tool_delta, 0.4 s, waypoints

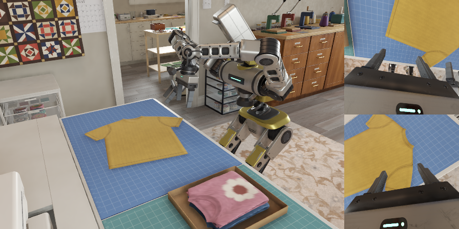R -46 506 1313, -64 76 -8, -12 1 99, 83. L 35 424 1057, -15 99 -6, -43 -1 90, 83. Base. Camera 1395, -1 42 91, 100 3 0

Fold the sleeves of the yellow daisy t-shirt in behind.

R467487513492494511491 L501484557498512505491 B500500500
